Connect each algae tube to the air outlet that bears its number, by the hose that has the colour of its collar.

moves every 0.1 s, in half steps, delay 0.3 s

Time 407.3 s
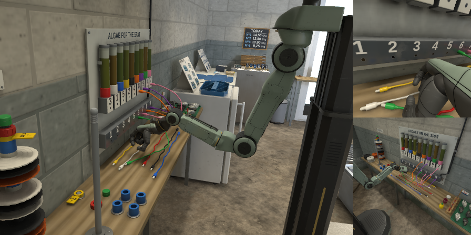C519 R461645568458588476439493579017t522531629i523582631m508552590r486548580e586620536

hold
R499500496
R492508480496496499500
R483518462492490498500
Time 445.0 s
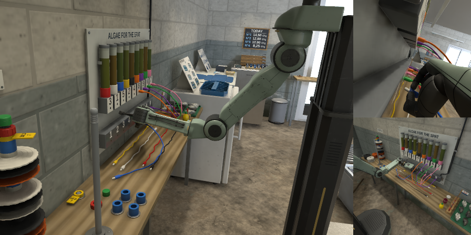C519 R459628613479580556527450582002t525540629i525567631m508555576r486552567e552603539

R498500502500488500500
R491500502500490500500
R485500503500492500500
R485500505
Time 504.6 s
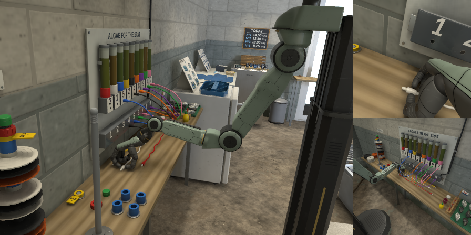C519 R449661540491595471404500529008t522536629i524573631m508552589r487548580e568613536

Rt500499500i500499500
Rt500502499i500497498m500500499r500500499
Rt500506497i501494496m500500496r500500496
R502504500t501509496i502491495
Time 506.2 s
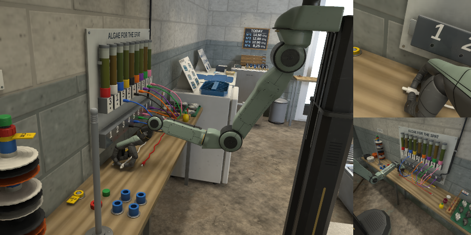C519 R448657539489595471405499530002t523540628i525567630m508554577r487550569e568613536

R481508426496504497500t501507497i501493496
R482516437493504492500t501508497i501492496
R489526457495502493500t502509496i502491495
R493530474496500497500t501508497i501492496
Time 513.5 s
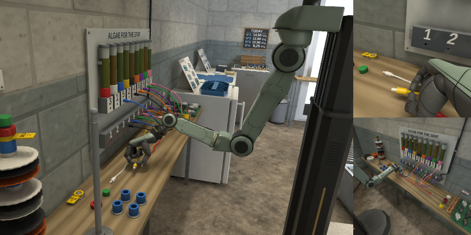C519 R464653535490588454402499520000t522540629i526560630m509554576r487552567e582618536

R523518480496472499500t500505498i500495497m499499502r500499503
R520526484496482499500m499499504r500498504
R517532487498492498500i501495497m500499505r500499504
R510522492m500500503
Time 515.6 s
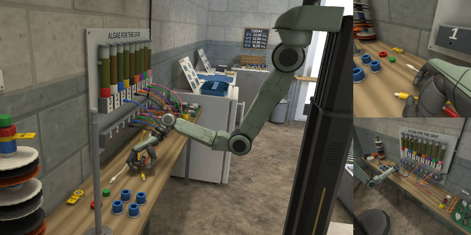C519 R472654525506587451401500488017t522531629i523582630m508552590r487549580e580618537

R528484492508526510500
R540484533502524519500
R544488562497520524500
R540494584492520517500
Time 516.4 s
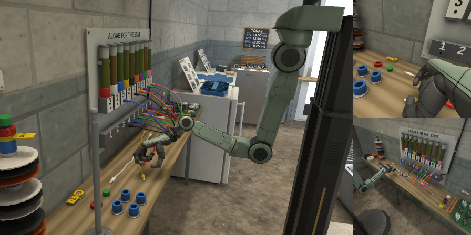C519 R479646522480587455402485514017t522531629i523582630m508552590r487549580e601623530

R463516588
R465514570500500498500
R469510549
R483504525
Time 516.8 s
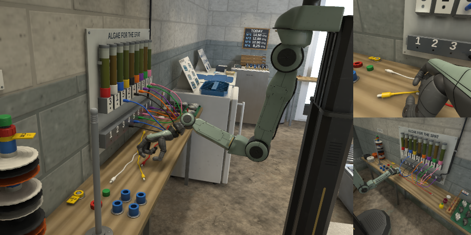C519 R477649544477585453403486522017t522531629i523582630m508552590r487549580e598622534

R494500507
hold
hold
hold
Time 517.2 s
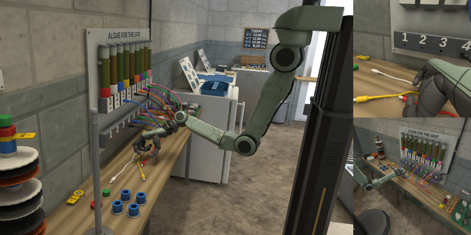C519 R471651556478585452403486521017t522531629i523582630m508552590r487549580e589620540

R499516496t500504500i500497500
R500532492t500505500i501495500
R500540492
R499538494500500502500i501495500
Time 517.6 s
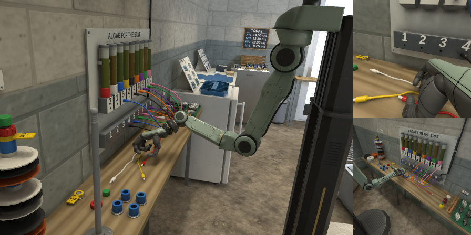C519 R471651556477585453403486522017t522531629i523582630m508552590r487549580e589620540

R499530496t500501500i500495500
R500520498t500502500i500495500
R500510500t500503500i500495500
Ri500495500
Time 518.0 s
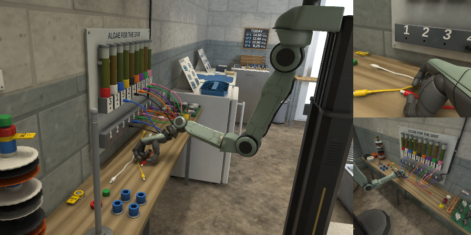C519 R471659554477585453403486522009t522536629i524577630m508552590r487549580e590620539

Rt499503500i501495500
Ri501495500
Rt499500500i500499499
Rt499503498i500496497m500500497r500500497
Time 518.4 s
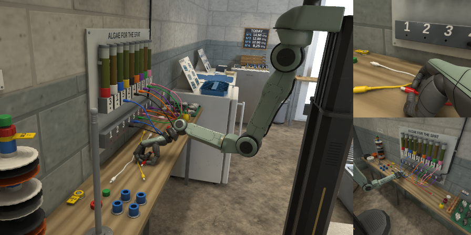C519 R471661554477585453403485522003t523539628i524570631m508552590r487549580e590620539

Rt500507497i502492495m500499496r500500496
Rt500508496i502491495m500500496
Rt500509497i502490496m500500496r500500497
Rm500500496r500500497
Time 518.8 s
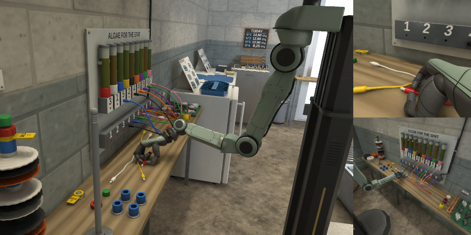C519 R471661554477585453403486522001t524540627i525568630m508552588r487549578e590620539

Rm500500496r500500497
Rm500500496r500501497
R500500500m500500496r500501497
R505482497
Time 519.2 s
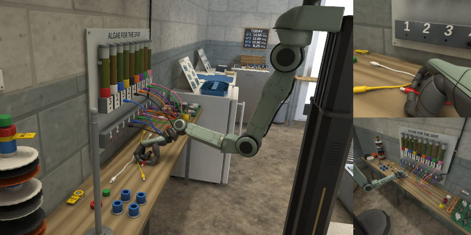C519 R471661554477585453403485522001t524540628i525567631m508552583r487549574e590620539

R508462491t500510496m500501497r500501497
R516456475t500507497i500494496r500501497
R524462454t501508497i501493496m500501498
R531474429t501507497i501494496m500501499r500501499
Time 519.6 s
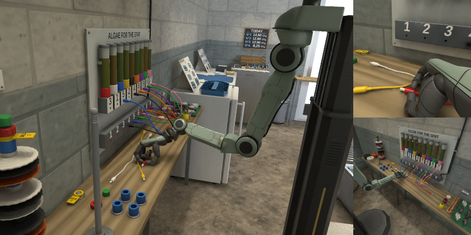C519 R471659554477585453403486522001t523540628i526567631m508552578r487550571e590620539

R533478411t501508497i501493496
R527462412498500502500t501509496i501491495
R516436422493502503500t501510496
R502416441491502502500
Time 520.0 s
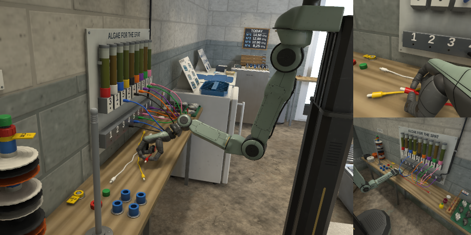C519 R476651544477585453403485522001t523540628i525567631m508554576r487551568e597622534

R490404459491504504500
R481398472491504504500
R479398475493504505500
R477396481493504505500
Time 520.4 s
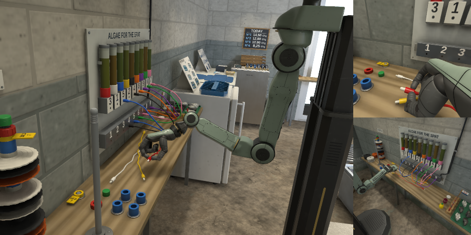C519 R479636526474583450404484524001t523540628i524567631m508554576r487551567e602623530

R477396485493504505500
R474396486495504505500
R474396488497506504500
R473396490495506503500
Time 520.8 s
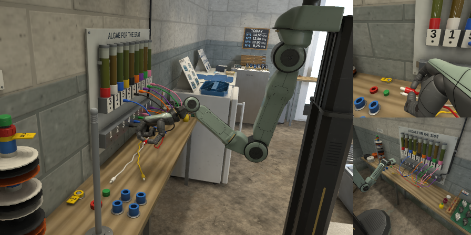C519 R474613521469579447406482529001t523540628i524567631m508554576r487551567e591621532

R471396492495504505500
R471396494497504505500
R470396496499504504500
R470396498497506504500
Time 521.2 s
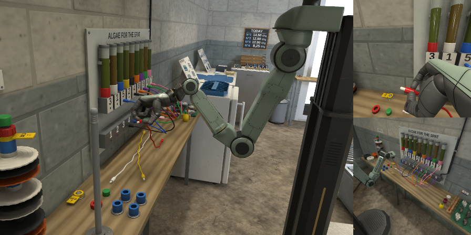C519 R469592519465577446408481533001t523540628i524567631m508554576r487551567e578617533

R470396498497506504500
R470396496499506504500
R470396496499504504500
R470394498497506504500t502508496i502492495
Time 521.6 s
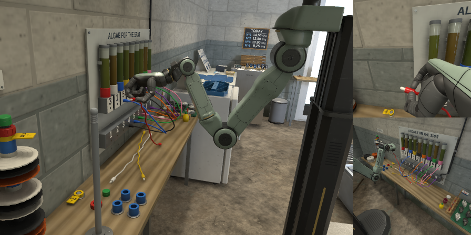C519 R462569518460574446410479537001t523540628i524567631m508554576r487551567e559608535

R469396500497508505500t501507497i501493496
R469400504499512506500t501503498i501496497
R469412512498518508500
R478462526500526508500
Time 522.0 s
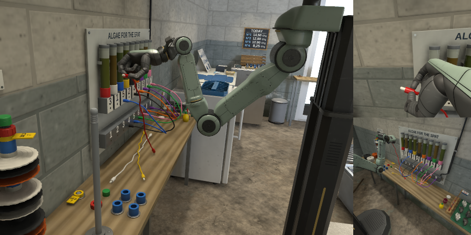C519 R455546517456572447412477542001t523540628i525567631m508554576r487551567e540594535

R490522539501532506500t500505498i501495497
R499568543503534507500t500507497i501494497
R508594540503530505500t500508497i501493497
R513606537504528503500t500509496i501492496
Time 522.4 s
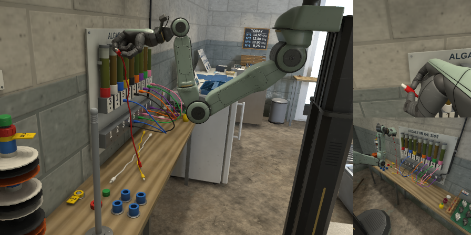C519 R449529520446569453419473553003t524539628i525567630m508554576r487551567e530582533

R515606536504526503500t501508497i501493496
R515606536504524503500t501509497i502492496
R515604536502526502500t501510496i502491495
R513604533504526501500t501509496i502492495
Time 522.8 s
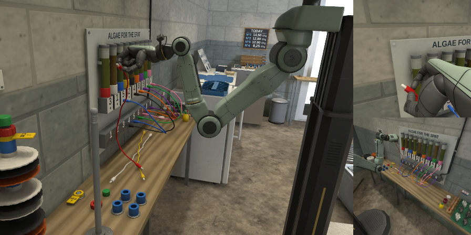C519 R449547530434568467435470569002t523539628i525568631m508554576r487551567e544598529

R514604531506526499500t501507497i501493496
R512604531506528499500t501508496i501492495
R512602531507530497500t501509496i501491495
R512602529509530494500t501510495
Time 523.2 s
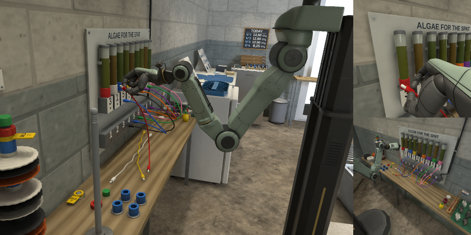C519 R452572539428568484451467581002t524540629i525568631m508554576r487551567e568613527

R511602527512532492500
R509596524512534490500
R508590520513534488500
R506582522513534486500
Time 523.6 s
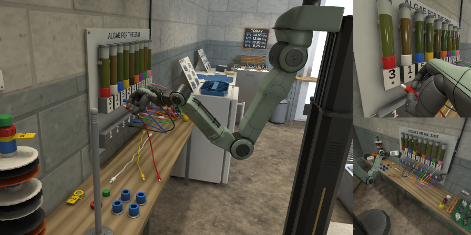C519 R455592546428569502467464587002t524540629i525568631m508554576r487551567e578617526

R503574523513534486500
R502562531510534490500t501509496
R498552538508532491500t501510495
R497542544506530493500
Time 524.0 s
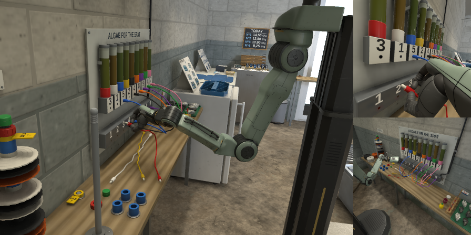C519 R457613552437573526486457589002t524540629i524568631m508554576r487551567e580618523

R495532546503530495500
R494522548503530496500t501509496
R491514551500528498500t501508496i501492496
R492510547500524498500t501505498i501495498
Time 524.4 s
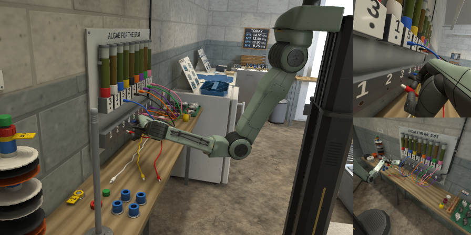C519 R457626563452575546507451587002t524540629i524568631m508554576r487551567e569614522

R494508540500518500500
R496506528498512500500t501504498i501496497
R497502514498508500500
R499500506
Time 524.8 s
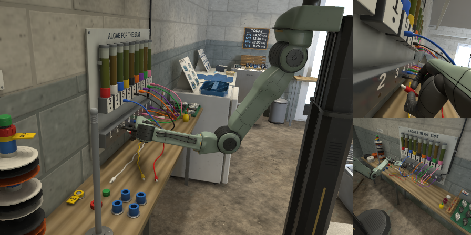C519 R456629573462575555522450583002t523540629i524568631m508554576r487551567e560609523

hold
hold
hold
hold
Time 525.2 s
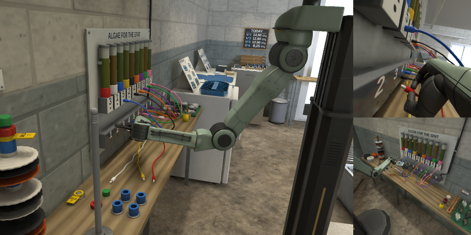C519 R456630577466575557528450582002t524540628i525568631m508554576r487551567e556607524

hold
hold
hold
hold
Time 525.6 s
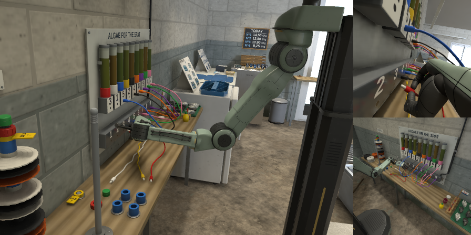C519 R456630577466575557528450582002t524540628i525568631m508554576r487551567e556607524

R498500502499500496500
R493500503498498489500
R491500504498498489500
R492500507496498489500
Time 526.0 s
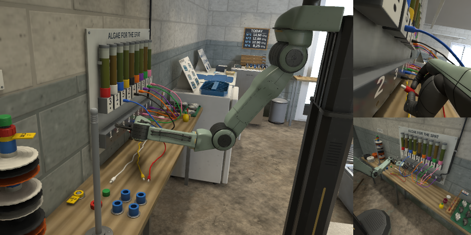C519 R456630577466575557527450582002t524540628i525568631m508554576r487551567e556607524

R493502505496498489500
R493500505498498489500
R487500505498498489500
R482500507498500491500
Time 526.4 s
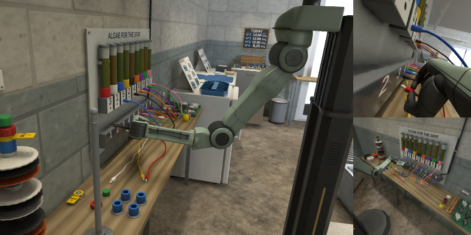C519 R454630578471579555522450584002t524540628i525568631m508554576r487551567e554605525

R483500505
R485496503
R492498500
Ri501495498
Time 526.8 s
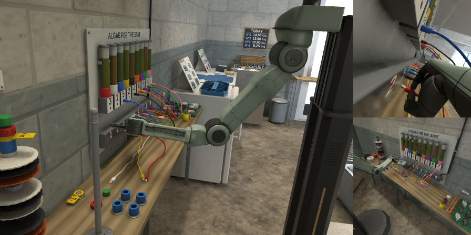C519 R452630579477581553518450584002t524540628i525568631m508554576r487551567e550602525

Rt501506497i501494497
Rt501507497i501493497
Rt501508497i501492496
Rt502509496i502491495
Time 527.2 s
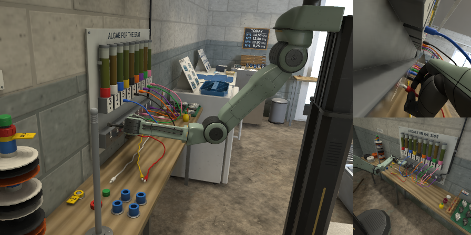C519 R450630579478582553518450585002t523540628i525568631m508554576r487551567e548600526

Rt502510496i502490495
hold
hold
hold
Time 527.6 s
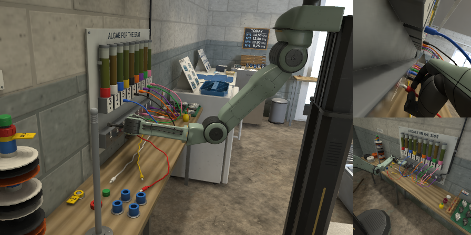C519 R450630579478582553518450585002t524540629i525568631m508554576r487551567e548601526

R496496499t502513494i503488493
Rt502513493i503487492
R496494497t502515493i502485492
R495494495
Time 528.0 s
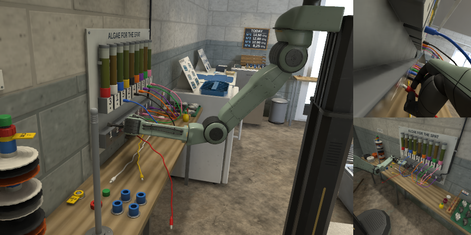C519 R450630579478582553518450585002t524540629i525568631m508554576r487551567e548601525

R495494495
R496496497
R496494497
hold
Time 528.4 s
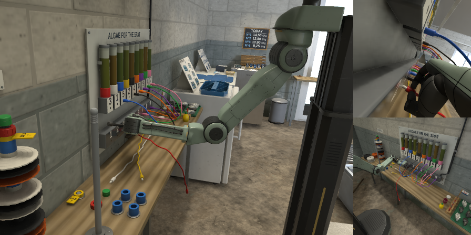C519 R450630579477582553518450585001t523541629i524568632m508554576r487551567e548600525

R498496498
R499494496
hold
hold
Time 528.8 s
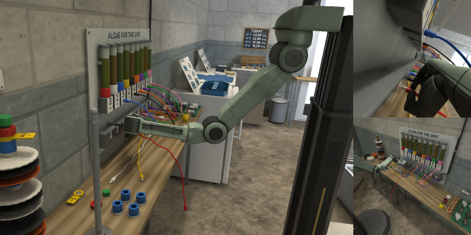C519 R450629578478582553518450585001t524541629i524567632m508554576r487551567e547600525

hold
hold
hold
hold
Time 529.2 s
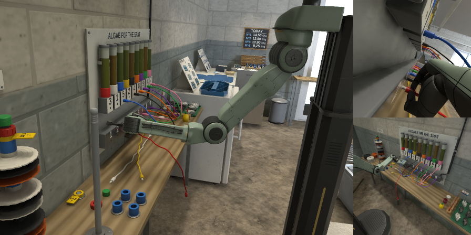C519 R450628578478582553518450585001t524541629i524567632m508554576r487551567e547600525

hold
hold
hold
hold
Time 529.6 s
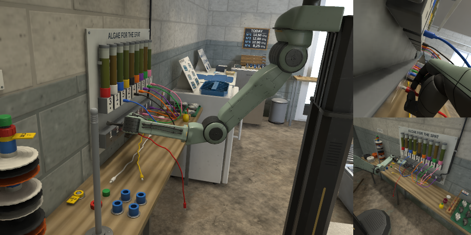C519 R450628578478582553518450585001t524541629i524567632m508554576r487551567e547600525

hold
hold
hold
hold
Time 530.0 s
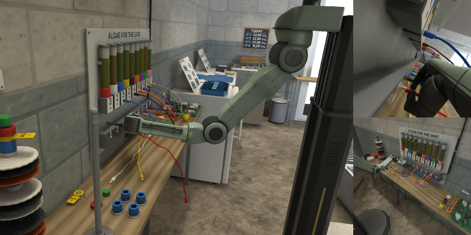C519 R450628578478582553518450585001t524541629i524567632m508554576r487551567e547600525

hold
hold
hold
hold
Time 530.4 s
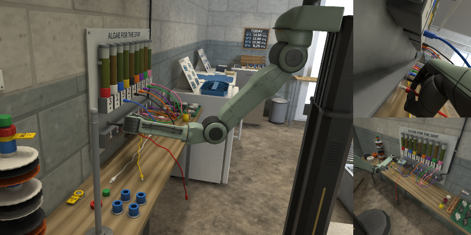C519 R450628578478582553518450585001t524541629i524567632m508554576r487551567e547600525

hold
hold
hold
hold
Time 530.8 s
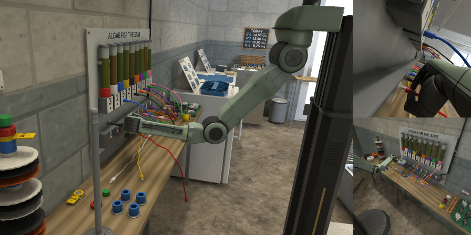C519 R450628578478582553518450585001t524541629i524567632m508554576r487551567e547600525

hold
hold
hold
hold
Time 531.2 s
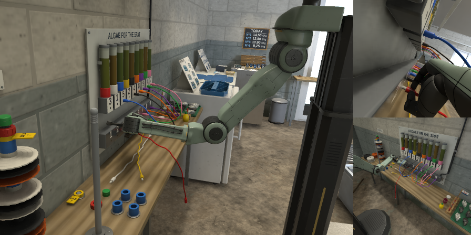C519 R450628578478582553518450585001t524541629i524567632m508554576r487551567e547600525

hold
hold
hold
hold
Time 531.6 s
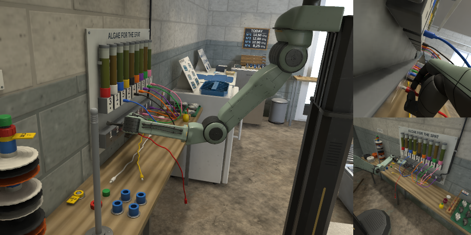C519 R450628578478582553518450585001t524541629i524567632m508554576r487551567e547600525

hold
hold
hold
R492498500t503517491i504483489
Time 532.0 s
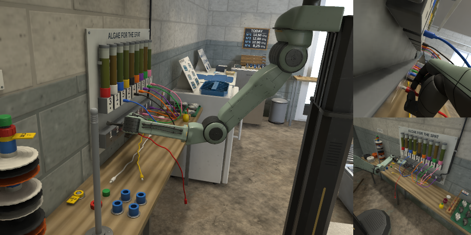C519 R450628578478582553518450585001t524541629i524567632m508554576r487551567e547600525

R485498501500500502500t504524486i506477483
R484498501502500509500t504525485i506476482
R485500501503504515500t504526484i506474481
R482500500504504519500
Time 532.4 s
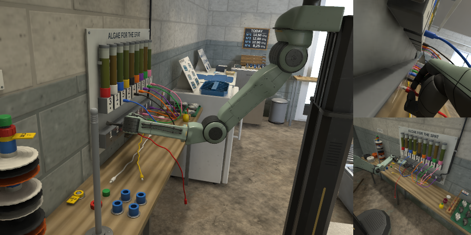C519 R449628578478582553518450585001t524541629i524567632m508554576r487551567e547600525

R479500502506504520500
R477500503505504517500t504526484
R474500505503504515500
R477500503502502509500
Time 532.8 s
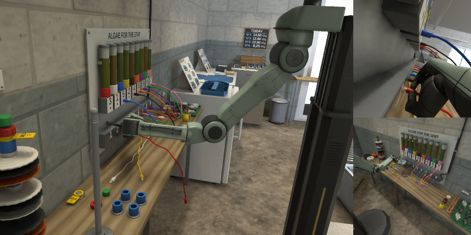C519 R448629578470576557527450582000t521542629i524568632m508554576r487551567e546599525

R483500503501500504500
hold
hold
R485500503
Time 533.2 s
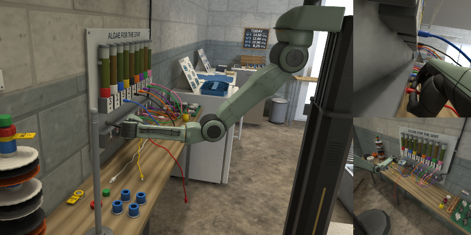C519 R446628579466573559532450581000t518542628i524568632m508554576r487551567e545598524

R483500503
R481500504
R479500504
hold
R485500503
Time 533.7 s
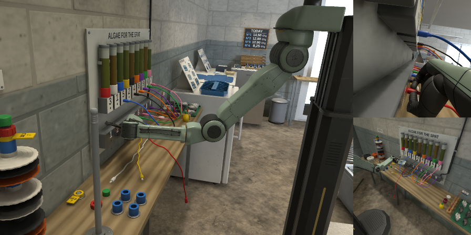C519 R446628579466573559532450581000t518542628i524568632m508554576r487551567e545598524

R496500501
R502500498
R504500499
R504500499
